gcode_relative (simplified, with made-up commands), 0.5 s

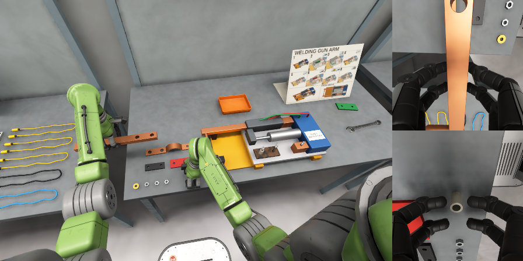R 423 -30 -2, -1 17 -99, -100 -1 0, 27, tips 19 -22 131, 18 21 130, -18 21 130, -18 -21 130. L 560 262 160, 0 0 -100, -100 -1 0, 23, tips 19 19 146, 18 -20 146, -18 -20 146, -18 20 146. Base. Head -9 54. Camera 109 -9 809, 57 -9 -81, -15 -99 0

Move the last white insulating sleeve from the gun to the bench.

T1 G91 G1 X12.2 Y-41.8 Z83.9 A0.0 B0.0 C0.0 S27.2
T2 G91 G1 X0.0 Y0.0 Z0.0 A0.0 B0.0 C0.0 S8.6
